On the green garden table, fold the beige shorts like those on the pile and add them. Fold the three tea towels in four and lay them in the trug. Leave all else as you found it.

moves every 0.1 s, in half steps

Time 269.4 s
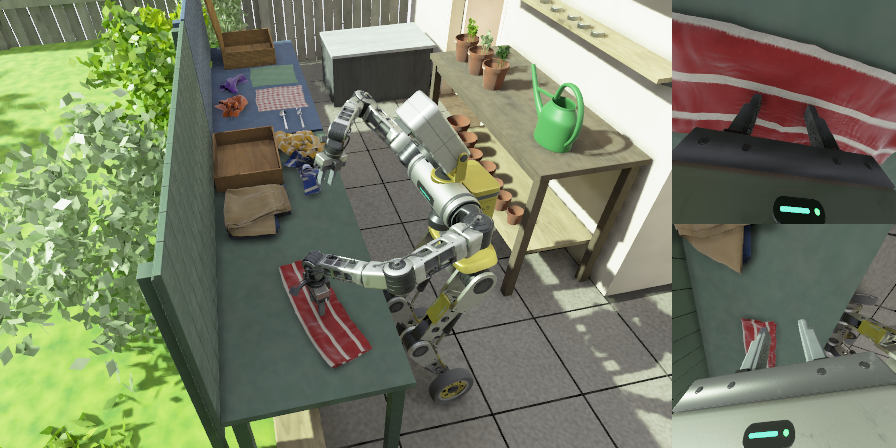C541 R481766603475597493576524560040e517723675 L473826509500600500459500591060e534752476

L503510501
hold
L500500500
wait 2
L500504500
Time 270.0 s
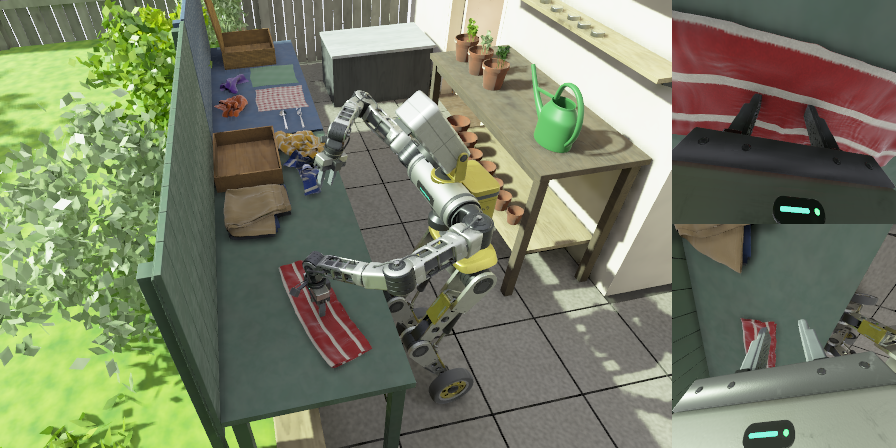C541 R481766603475597493576524560040e517723675 L473827509500600500459500591060e534753476

L500506500
L500508500
L500508500
L500508500
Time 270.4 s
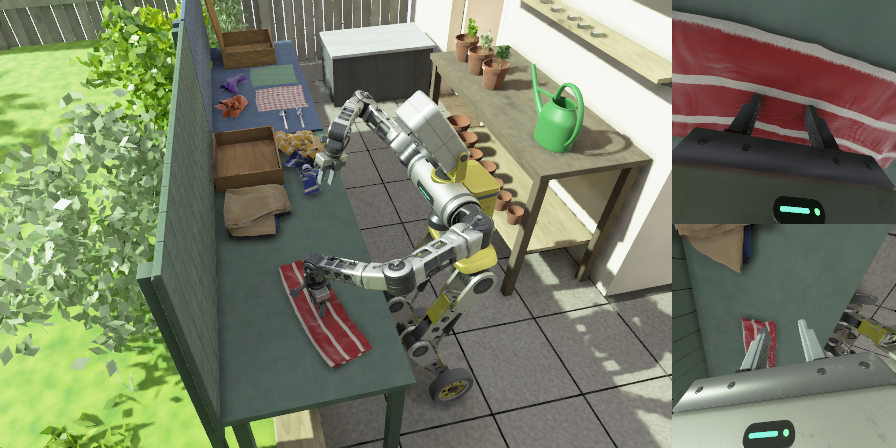C541 R481766603475597493576524560040e517723675 L473828509500600500459500591060e534754476

L500510500
hold
L500510500499498498494
hold
L500510500500500500500
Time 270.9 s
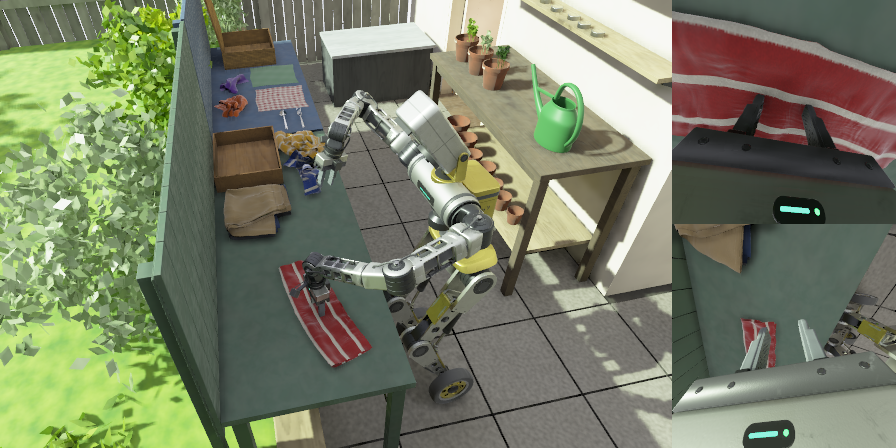C541 R481766603475597493576524560040e517723675 L473828510500600500458500591054e534754477

hold
L502508499500500500494
hold
L502508499499500498494
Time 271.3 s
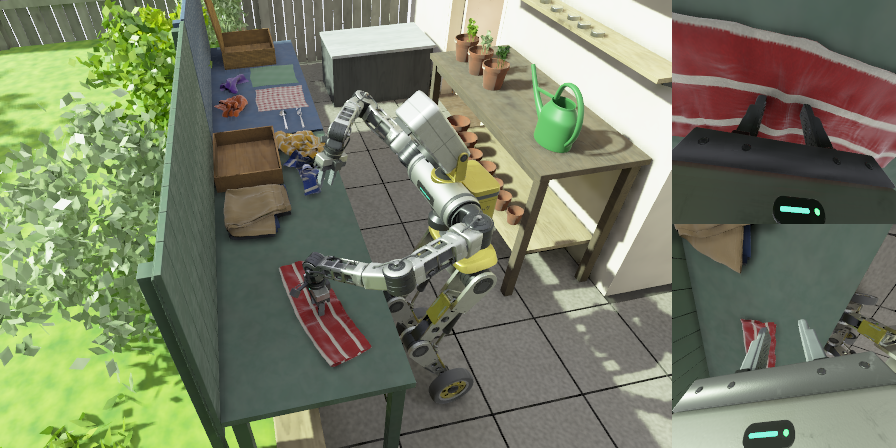C541 R481766603475597493576524560040e517723675 L473828510499600500458500591049e534754476

hold
L502508499500500500494
hold
L502510499499500498494
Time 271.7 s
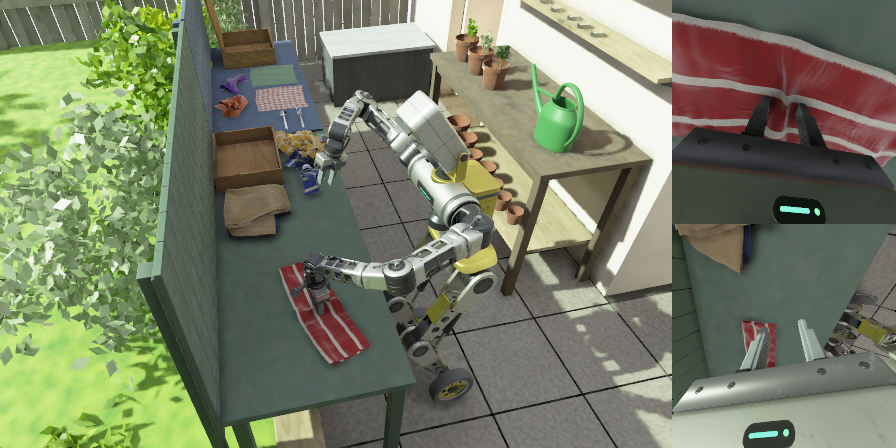C541 R481766603475597493576524560040e517723675 L473828510499600500458500591037e534754476

hold
L502508499500500500494
hold
L502510499499500498494
